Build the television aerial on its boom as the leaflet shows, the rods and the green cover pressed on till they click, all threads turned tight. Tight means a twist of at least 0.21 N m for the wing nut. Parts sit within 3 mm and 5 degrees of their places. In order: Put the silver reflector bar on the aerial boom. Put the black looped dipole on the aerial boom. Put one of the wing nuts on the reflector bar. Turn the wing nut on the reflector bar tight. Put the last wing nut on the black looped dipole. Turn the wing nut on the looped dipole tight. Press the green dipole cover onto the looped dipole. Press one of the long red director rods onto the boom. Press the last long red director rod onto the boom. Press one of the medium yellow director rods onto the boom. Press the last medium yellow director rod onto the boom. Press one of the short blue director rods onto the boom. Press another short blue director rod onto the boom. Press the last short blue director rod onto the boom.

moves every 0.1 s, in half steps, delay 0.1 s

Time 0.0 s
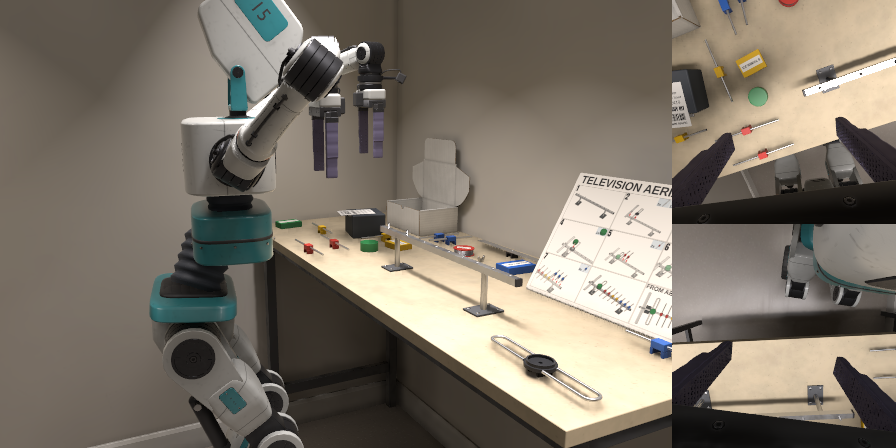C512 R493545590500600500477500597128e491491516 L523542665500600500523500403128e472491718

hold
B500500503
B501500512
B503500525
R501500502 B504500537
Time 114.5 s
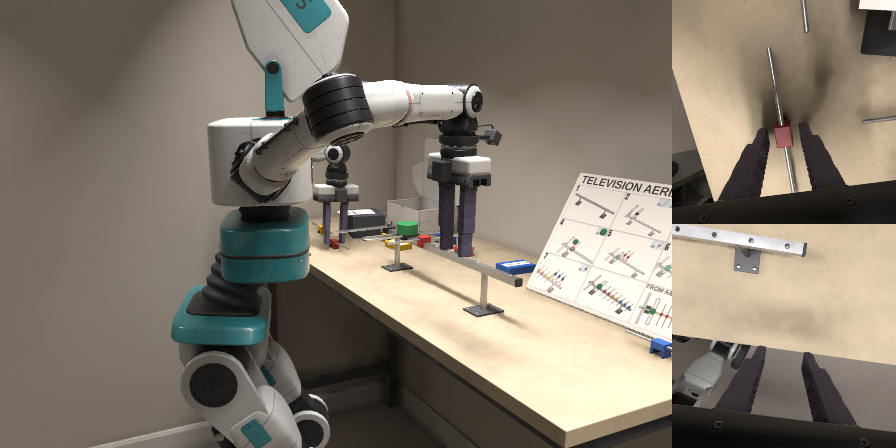C512 R554572516500600500541500409046e501506462 L496611691495600498591506540038e429543717

hold
L500496500
L501476497e498512501
L503454495499502498500
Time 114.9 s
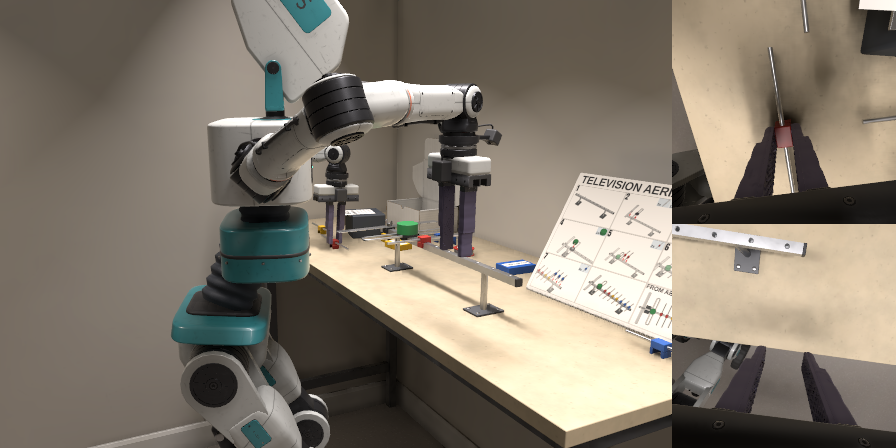C512 R554572516500600500541500409046e501506462 L496610691494600498591506540019e429543717

L513428481500510500500
L524412463500518500500
L538416442500526500500
L547430426498534501500
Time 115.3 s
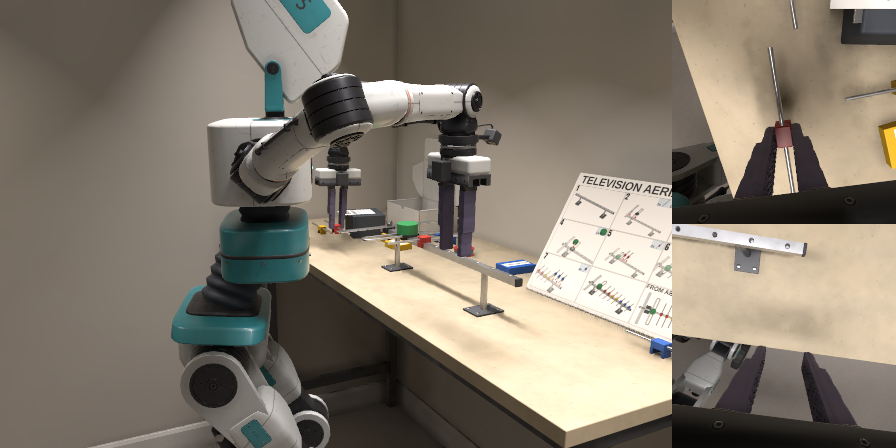C512 R554572516500600500541500409046e501507462 L499596686496600498594505534019e436543719

L553440416498538501500
L555446411497540499500
L557452410499542496500
L556458408497542499500e622436473
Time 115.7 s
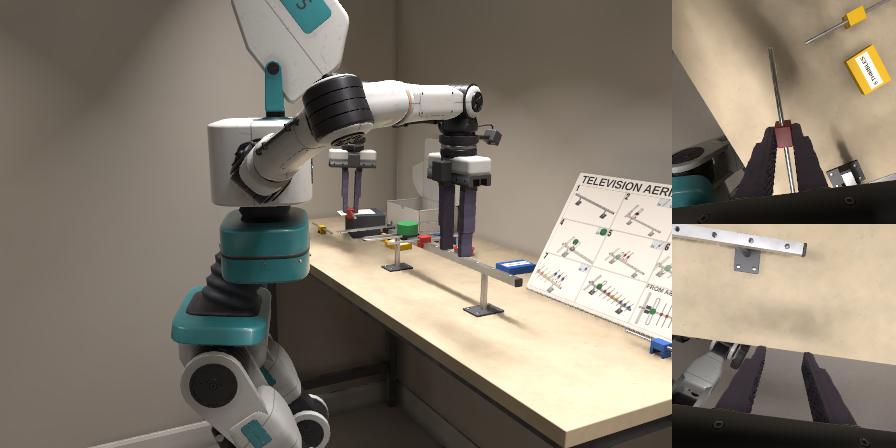C512 R554572516500600500541500409046e501507462 L510582669495600500600505507019e463532722

L558464406497542499500
L560468405499542498500
L562476404497544499500
L563484404497546499500
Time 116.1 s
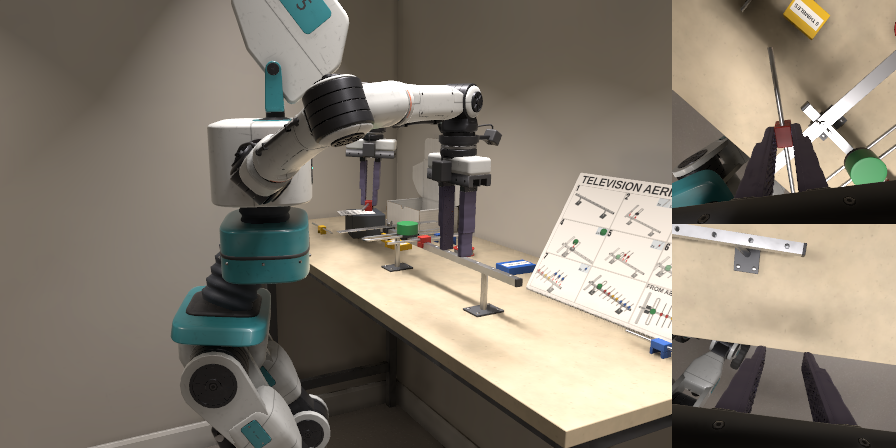C512 R554572516500600500541500409046e501507462 L522574649496600501597504475019e490518713

L561492403497546499500
L563496402499544496500e582474417
L563498402499544496500
L563500402499546498500
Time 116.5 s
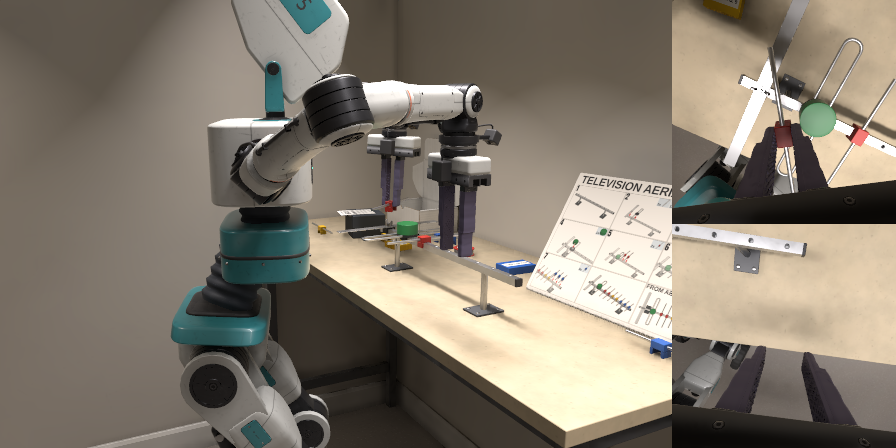C512 R554572516500600500541500409046e501507462 L536571628496600502583504444019e511512696

L563508404499546498500
L564518406499544498500
L561534409499542498500
L555546417499538496500
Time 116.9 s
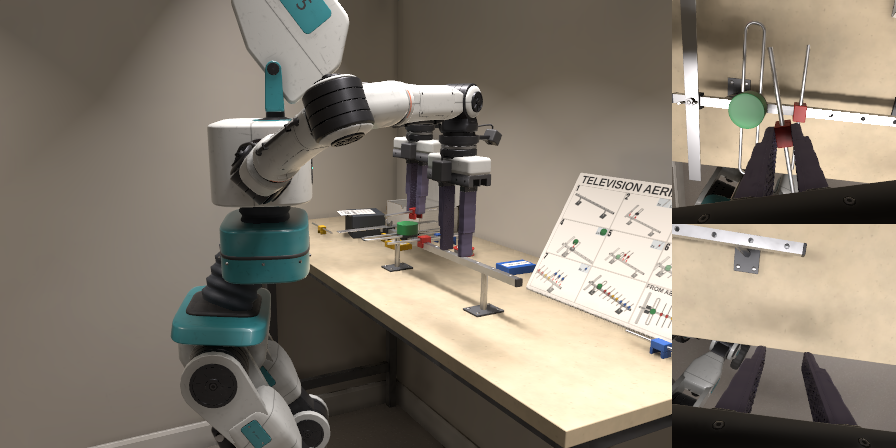C512 R554572516500600500541500409046e501507462 L549572606497600503559504419019e525512674

L539552445499526496500
L523548474497514499500e512522477
L512530492
L504510499499502498500
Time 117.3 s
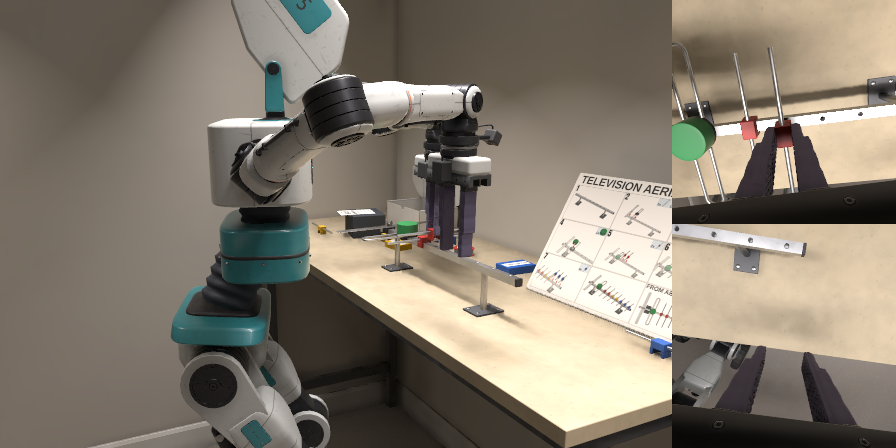C512 R554572515500600500541500409046e501507462 L557582593498600503541504409019e531517661

hold
hold
hold
hold
L501502502503498501500
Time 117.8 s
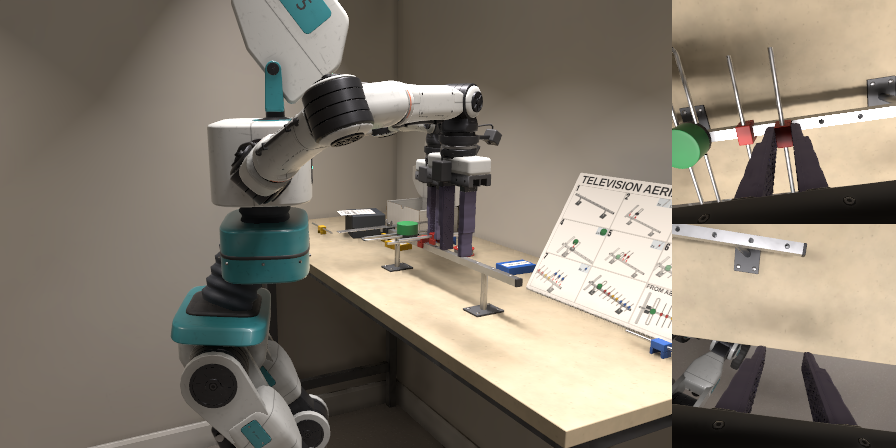C512 R554572516500600500541500409046e501507462 L557584593499600503541503409019e531518661

L503506501505498503500
L503510501
L501512502503500501500
L499512503
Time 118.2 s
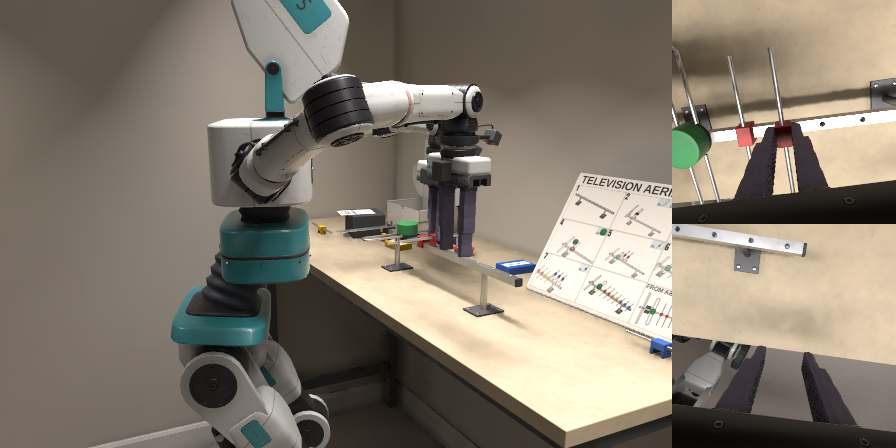C512 R554573515500600500541500409046e501507462 L558585593497600505541506409019e532518660

L500512500
L500512500
L500512500
L500512500
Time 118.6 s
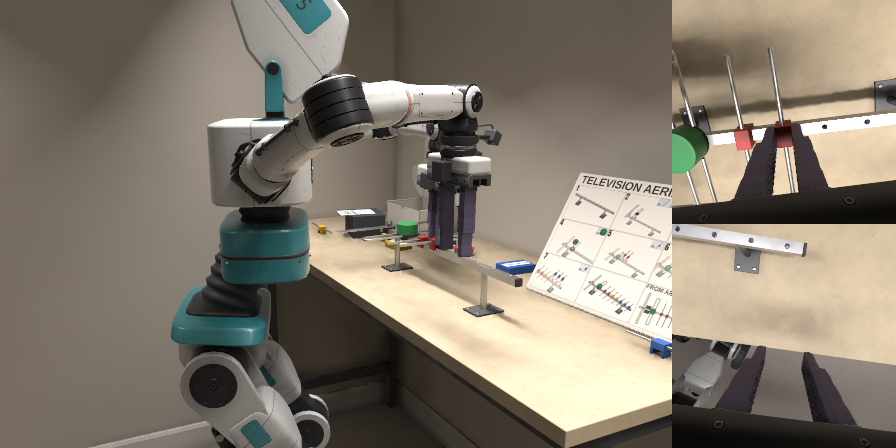C512 R554572516500600500541500409046e501507462 L558587593497600506541507409019e532519659

L500510500
L500514500
L500518500
L500524500
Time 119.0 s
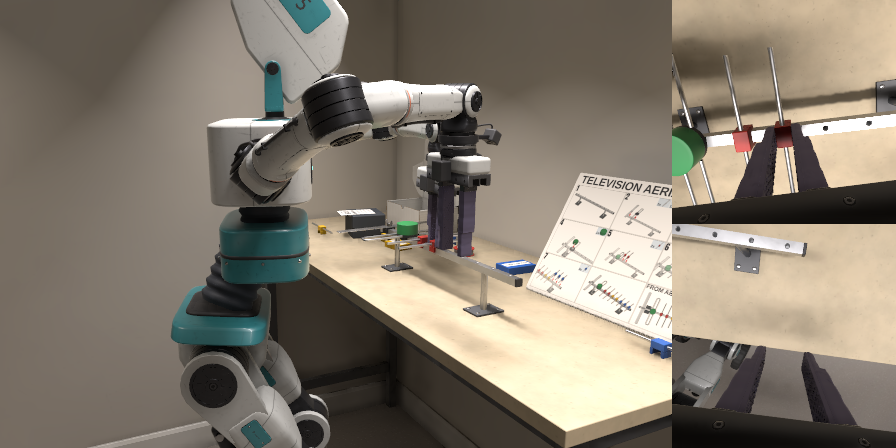C512 R554572516500600500541500409046e501507462 L558588594498600506541506409019e532520660

L502526499
L502502499500500500500
hold
hold
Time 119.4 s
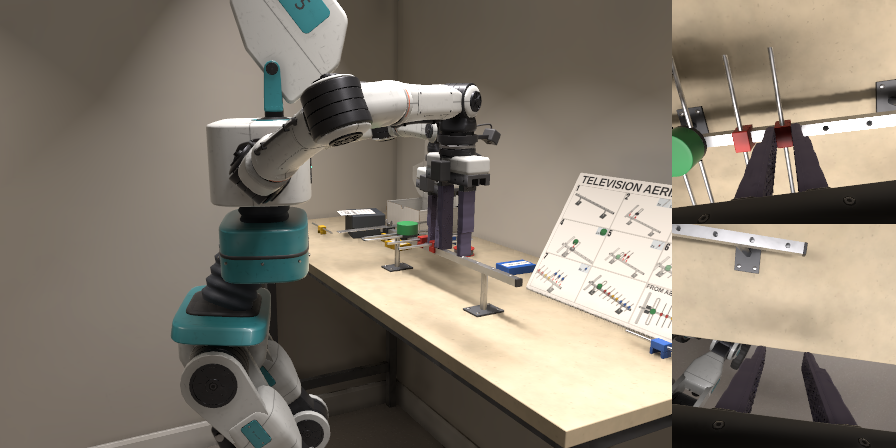C512 R554572516500600500541500409046e501507462 L558589593498600505541506409019e532520660

hold
hold
hold
L500500500
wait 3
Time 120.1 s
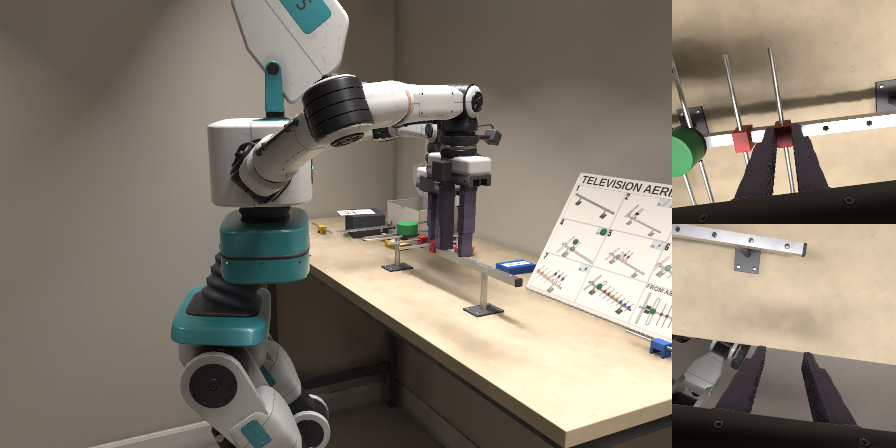C512 R554572516500600500541500409046e501507462 L558589593498600505541506409019e532520660

L500500500500500500515
hold
hold
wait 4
L501484502
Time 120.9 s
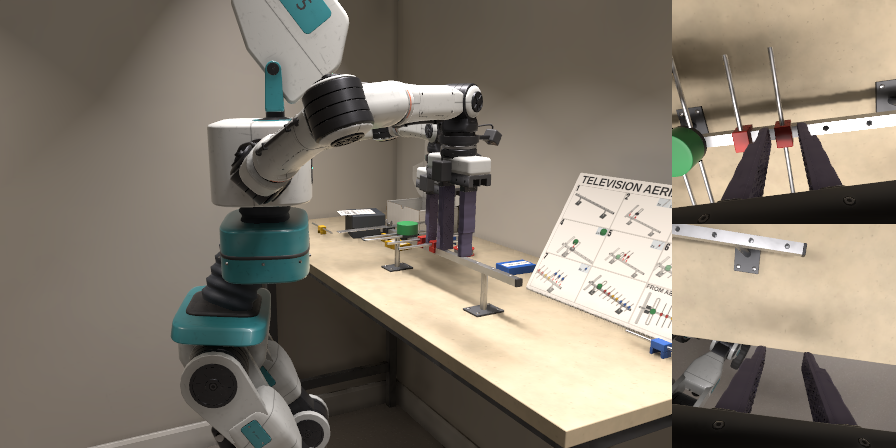C512 R554572516500600500541500409046e501507462 L558589594498600505541506409034e532520660

L499462504501500502500
L495444529
L489440564500500500500
L485454595
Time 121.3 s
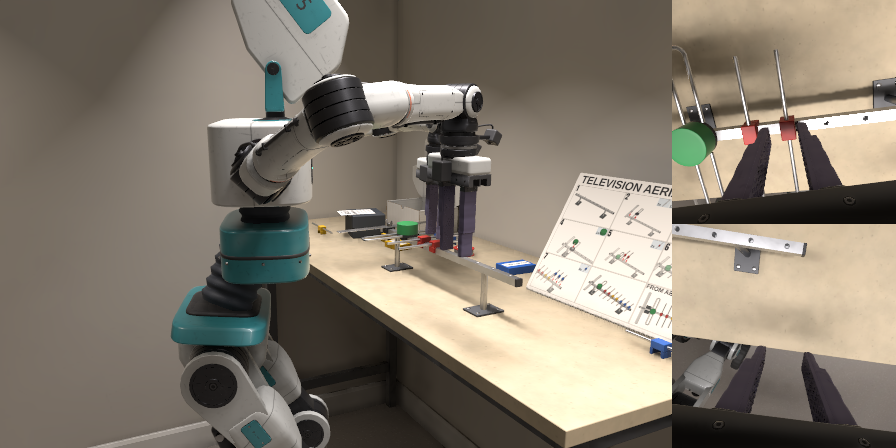C512 R554573515500600500541500409046e501507462 L557582596497600506541506409034e531517662

L480478614498500501500e457494602
L480494620e447502608
L478498621500500500500
L477502619500500500500
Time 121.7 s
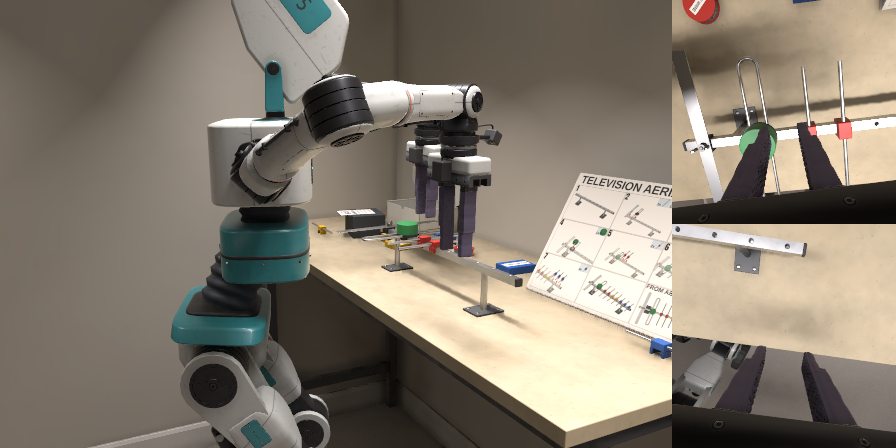C512 R554572516500600500541500409046e501507462 L553575619498600504542504409034e522515683

L478504621
L480514620500500500500
L479522618
L479530616e419526562
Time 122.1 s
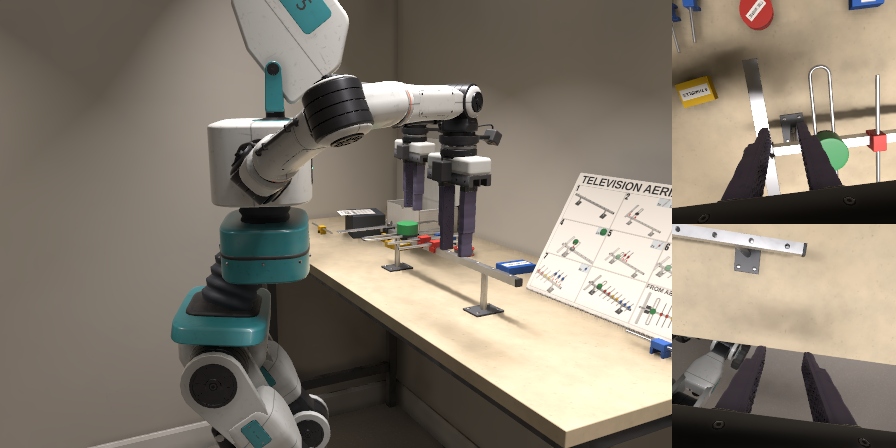C512 R554572516500600500541500409046e501507462 L549576645499600503541503409034e506521703

L481532616500498500500e413524556
L481534616
L480536614500500500500
L480536614500500500500
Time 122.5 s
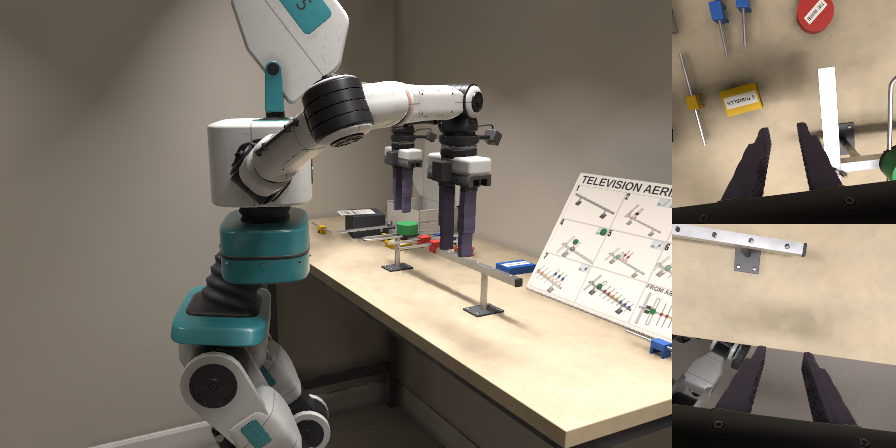C512 R554572516500600500541500409046e501507462 L544583671499600502542502409034e487527716

L480536614500500500500
L480538614500500500500
L481542611500500500500
L485542589
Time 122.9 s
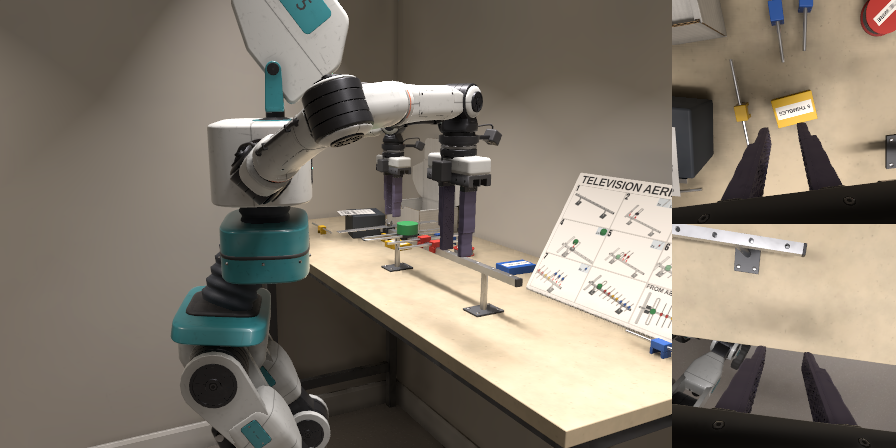C512 R554572516500600500541500409046e501507462 L540591695499600500542501409034e471533721

L490538560
L495524531
L497510511
hold
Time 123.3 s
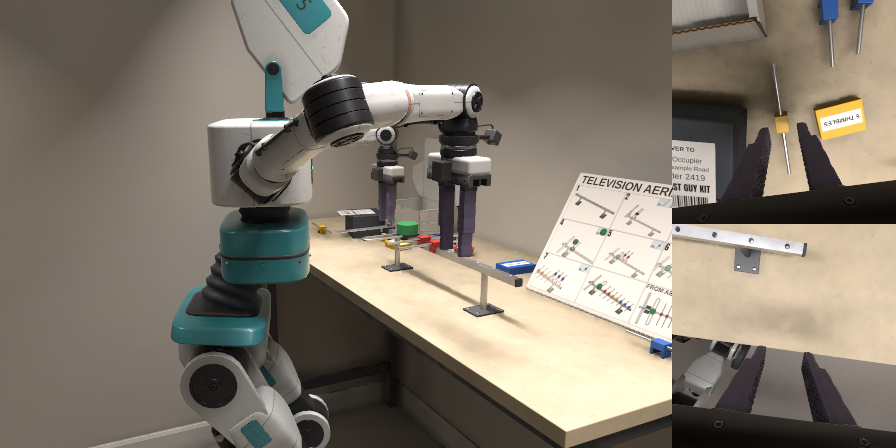C512 R554572516500600500541500409046e501507462 L538599710499600500542500409034e464535722

hold
L502500499500500500504
hold
hold
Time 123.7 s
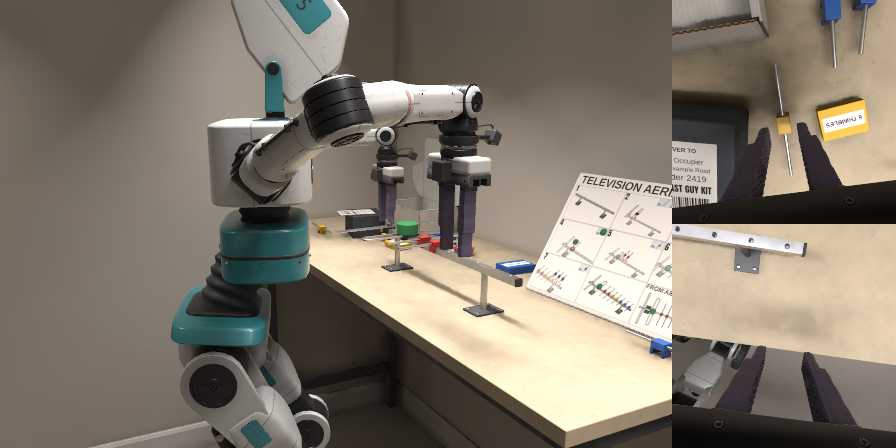C512 R554572516500600500541500409046e501507462 L538599710499600500542501409036e464535722

L497508499
L497520499499502498500
L498534501
L500544500
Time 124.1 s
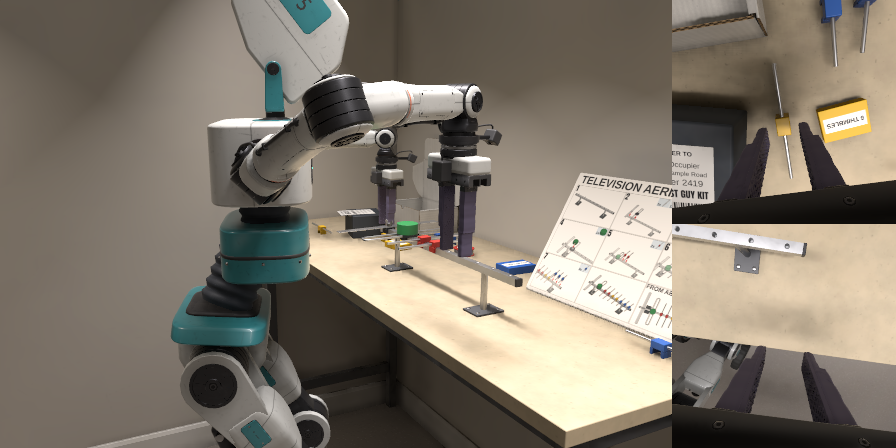C512 R554572516500600500541500409046e501507462 L537602710500600500541500409038e463535722

L500542500500502500500
L500532500
L500518500
hold
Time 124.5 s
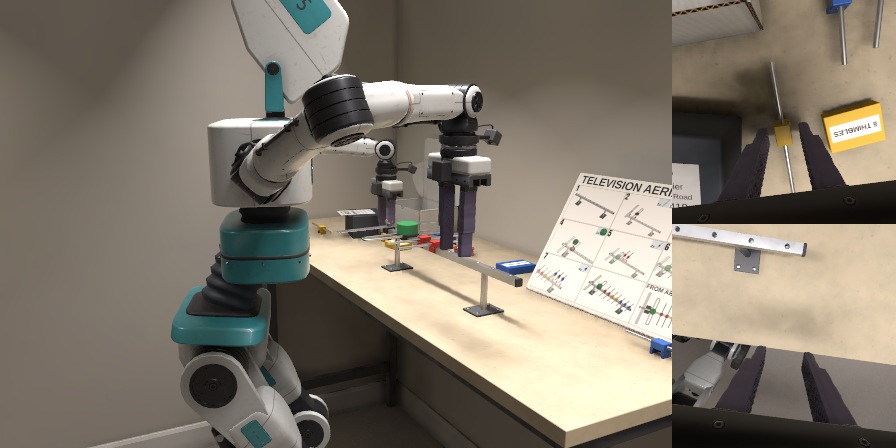C512 R554572516500600500541500409046e501507462 L537610710500600500540500408038e463536722

hold
L500500500500500500462
hold
hold
hold
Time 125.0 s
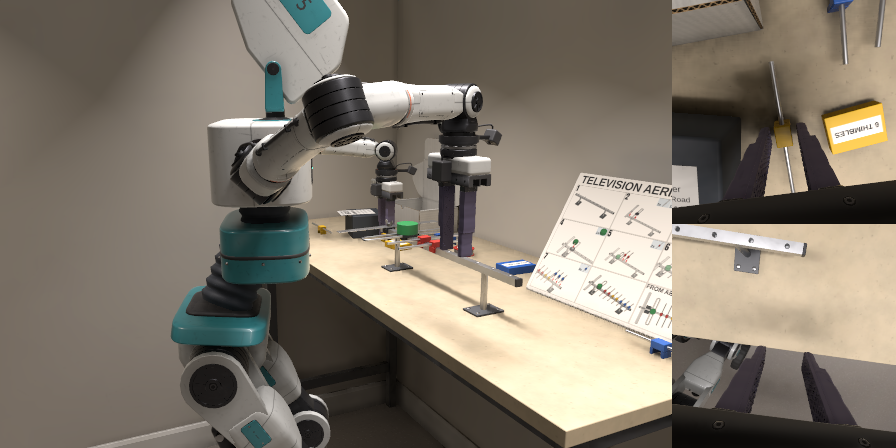C512 R554572516500600500541500409046e501507462 L537611710500600500540500408022e463536722

hold
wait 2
L502484499
L501460497
L504436480
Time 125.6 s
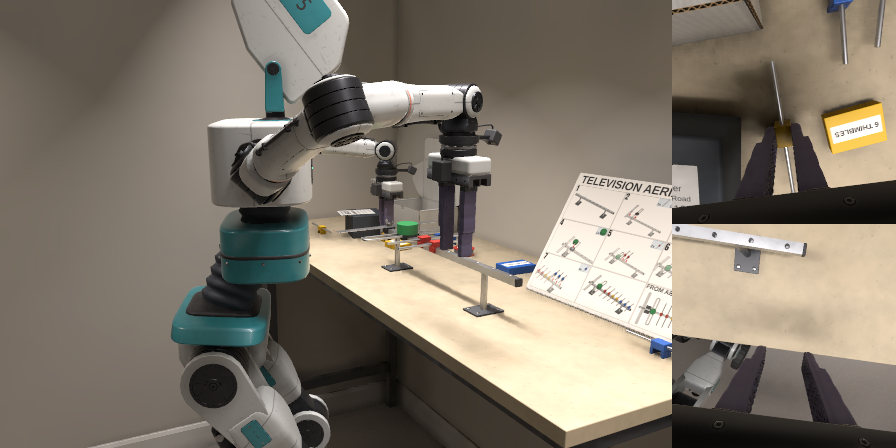C512 R554572516500600500541500409046e501507462 L537609710500600500540500408019e463536722

L507420458
L513424431e534482495
L519440408498500501500e548478493
L521454396e559476487
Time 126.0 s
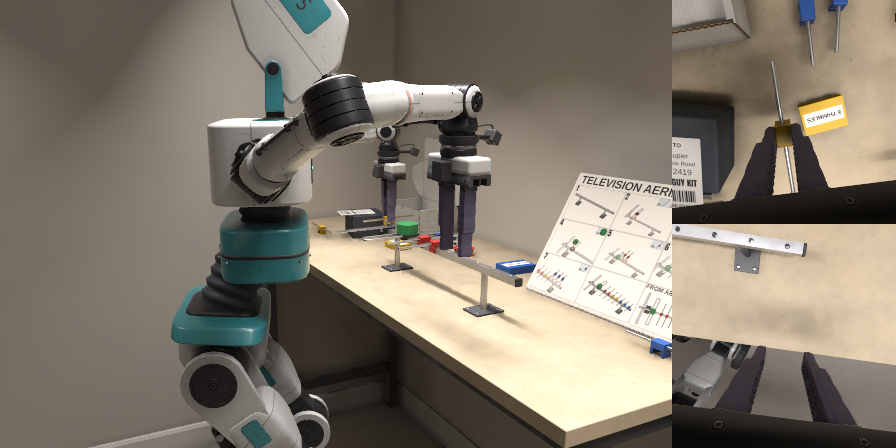C512 R554572516500600500541500409046e501506462 L539594701500600501540500408019e467534722

L521458395
L522458394
L522458392
L520460393
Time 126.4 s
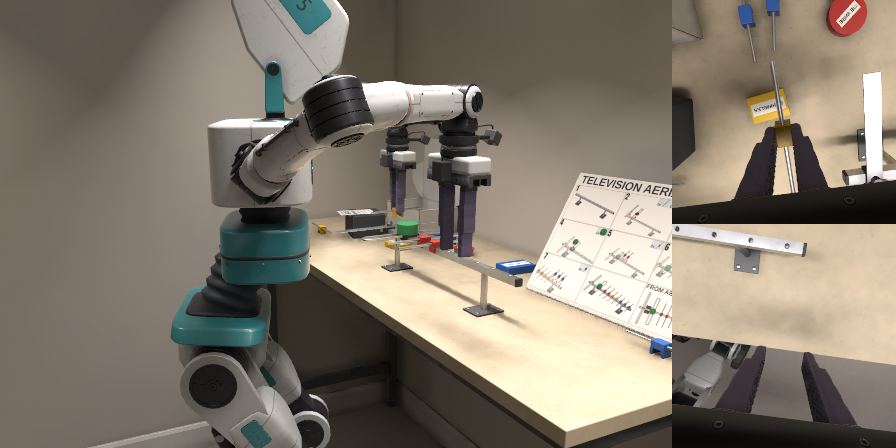C512 R554572516500600500541500409046e501507462 L544584678500600500540500409019e481529718

L522460392
L522462392
L522466392e574464444
L523474390e572464437
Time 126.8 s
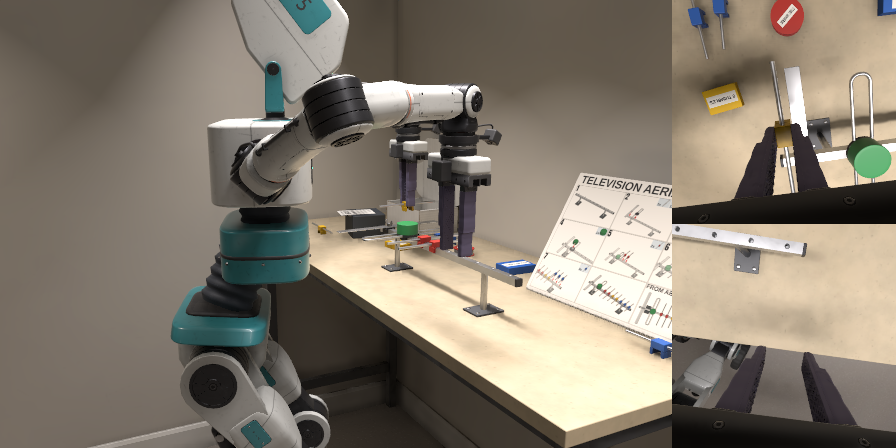C512 R554572516500600500541500409046e501507462 L548575655500600500540500409019e499522709

L523482388e570470429
L523492388499498498500
L524498387
L524502387
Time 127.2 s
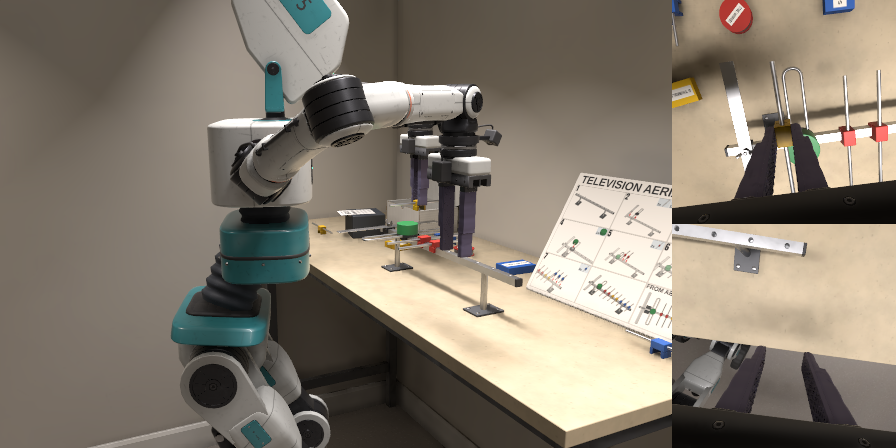C512 R554573516500600500541500409046e501507462 L553571630500600501541501409019e515516693

L522506386
L522512386497500499500e543492406
L523516388e536494404
L524524391e532506404
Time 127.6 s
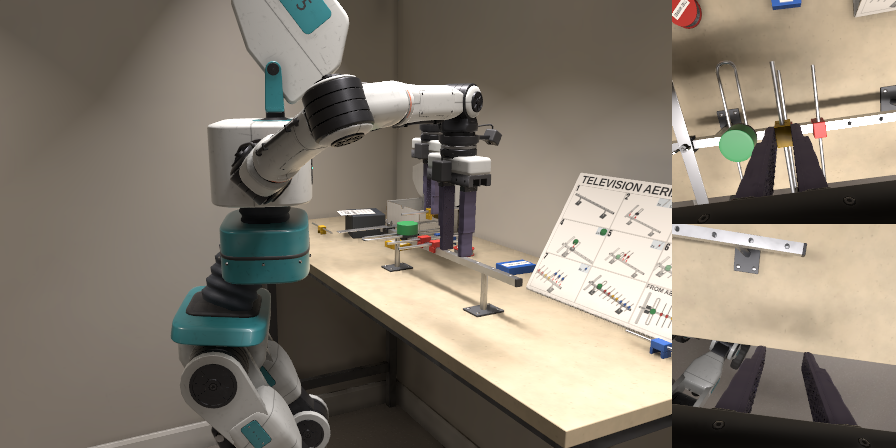C512 R554572516500600500541500409046e501507462 L558573605500600501541501409019e527514673

L523536396e526516405
L517544421e517520429
L511546455
L505532484
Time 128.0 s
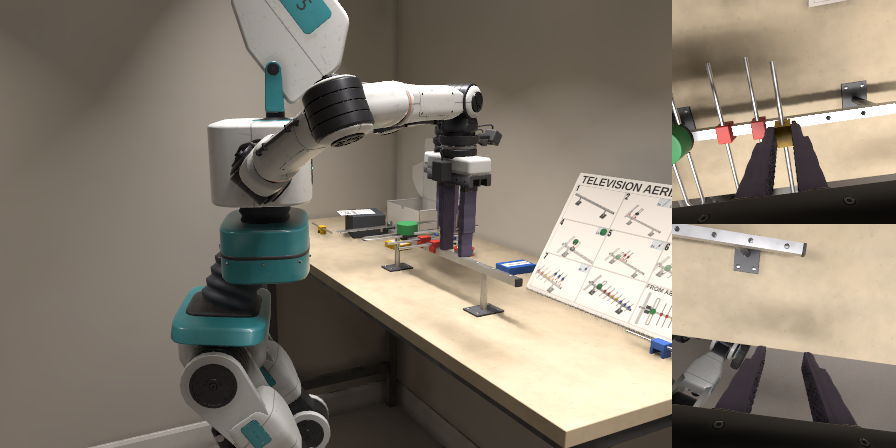C512 R554573515500600500541500409046e501507462 L562580584500600500541500409019e532516652

L503514497
hold
hold
hold
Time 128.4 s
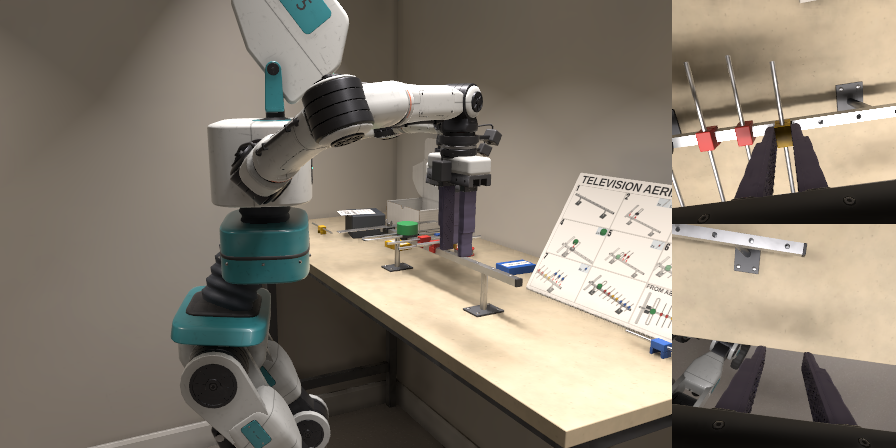C512 R554572516500600500541500409046e501507462 L563584581501600500541499409019e533518651

L501502502
L501506502501500502500
L501510502
L500512500
L500512500
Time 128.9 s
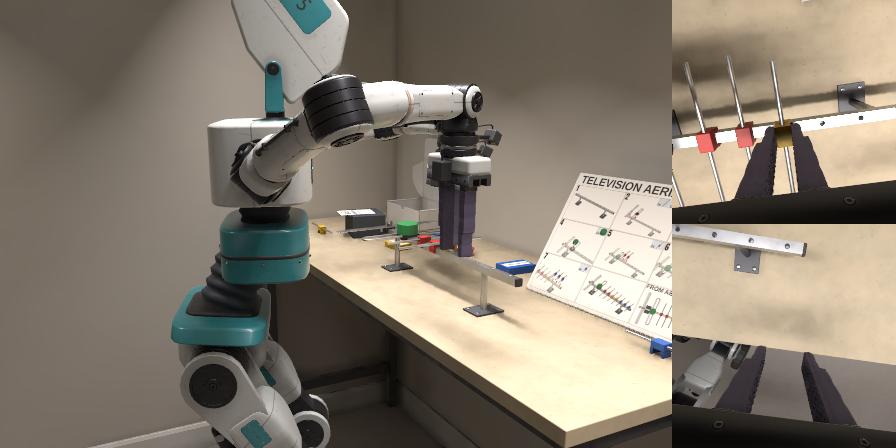C512 R554572516500600500541500409046e501507462 L563585582500600500541500409019e533519651

L500512500
L502512499
L503510501
L501510502
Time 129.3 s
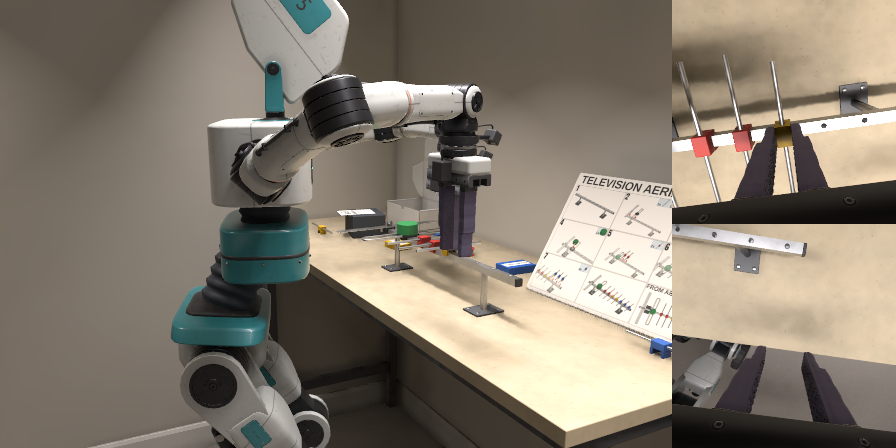C512 R554572516500600500541500409046e501507462 L563588582500600500541500409019e533521651

L500512500
L500516500
L500520500
L501526502
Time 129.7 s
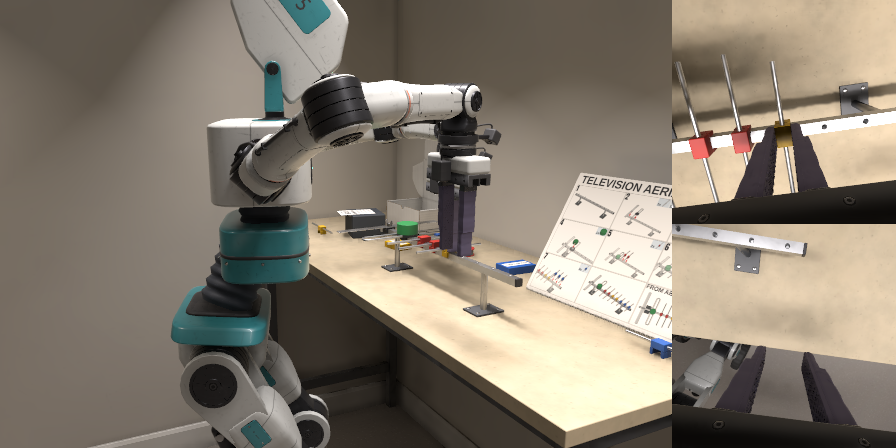C512 R554572516500600500541500409046e501507462 L563588582500600500541500409019e534521651

L503528501
L502502499
hold
hold
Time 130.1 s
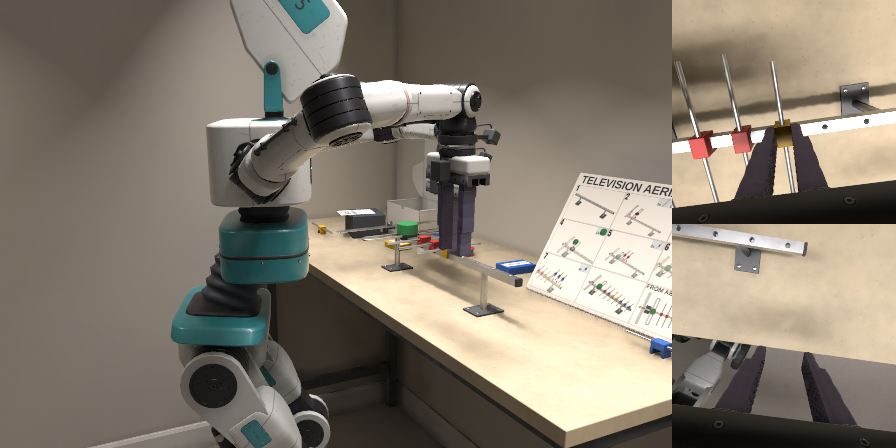C512 R554572516500600500541500409046e501507462 L563589582500600500541500409019e534521651

hold
hold
hold
L500500500
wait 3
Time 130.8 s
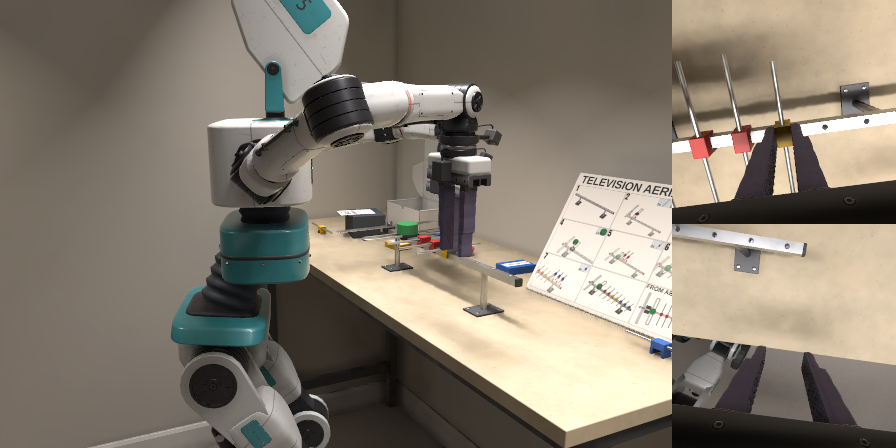C512 R554572516500600500541500409046e501507462 L563589582500600500541500409019e534521651

L500500500500500500519
hold
hold
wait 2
L501482502
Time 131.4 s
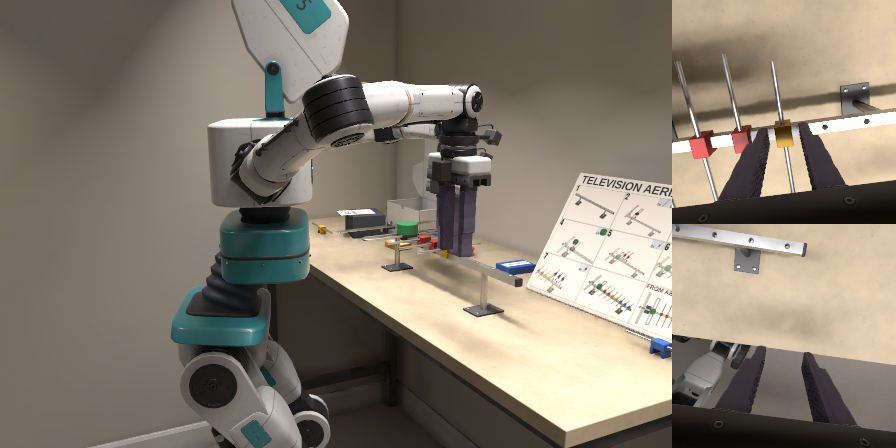C512 R554572516500600500541500409046e501507462 L563589582500600500541500409038e534521651

L499460504500502500500
L486444530500508500500
L471440560500518500500
L458458585500524500500
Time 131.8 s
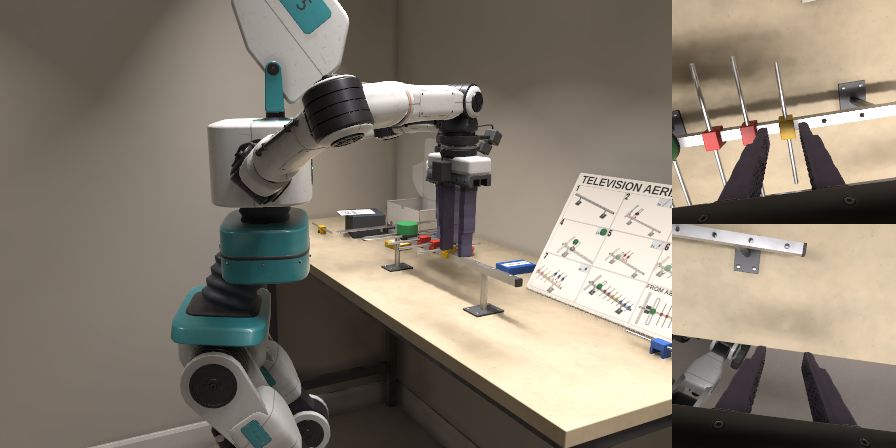C512 R554573515500600500541500409046e501507462 L562581584500600500539500408038e533518653

L452480600500528500500e471494604
L450494605501530502500e461498607
L448498607501532502500
L447502608501532502500
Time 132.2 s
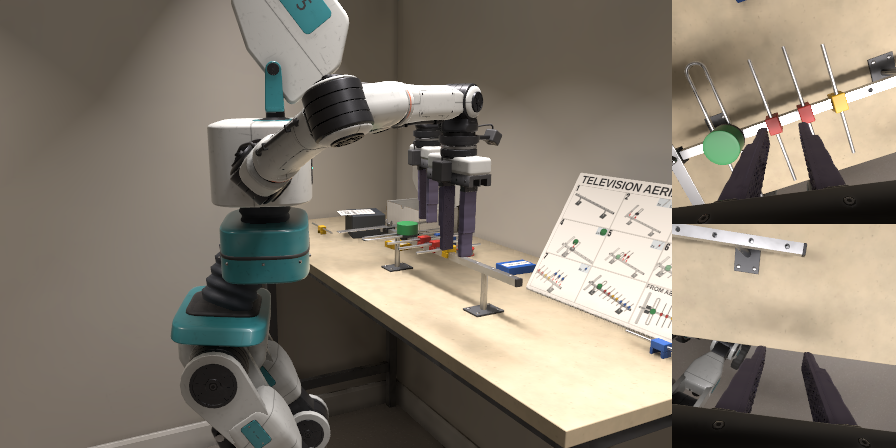C512 R554573516500600500541500409046e501507462 L552575604501600499520499402038e526516675

L447502608501530502500
L447502608503530503500
L447502608503530503500
L448504605501532502500
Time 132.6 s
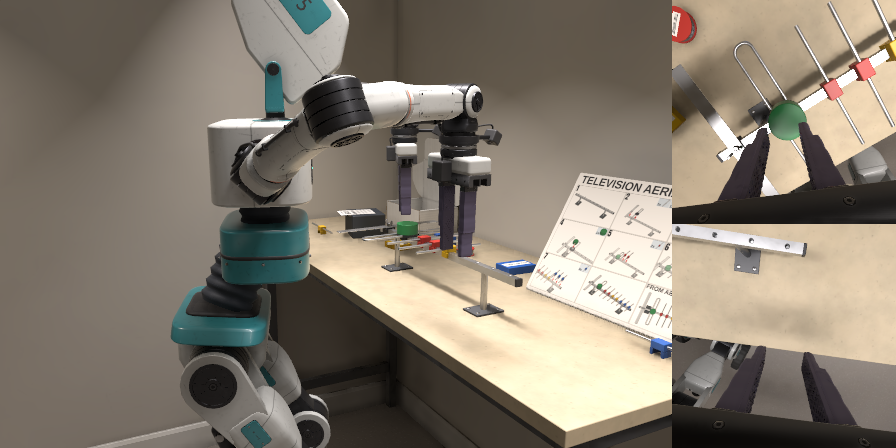C512 R554572516500600500541500409046e501507462 L541575628501600499497499400038e513520697

L448508607501532502500e401522576
L448510607503530501500
L446512606503530501500
L448514605503530501500
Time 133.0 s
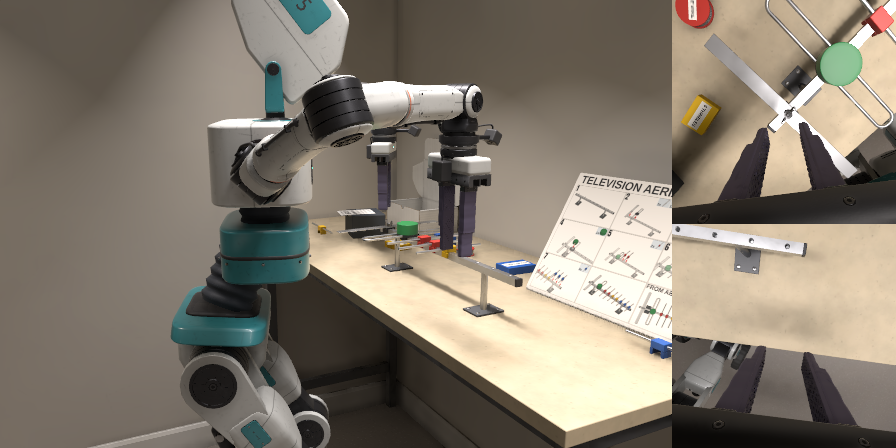C512 R554572516500600500541500409046e501507462 L530576651501600499474499403038e491525714

L448516607503530501500
L448516607501532502500
L448516607501532502500
L448518607503530501500
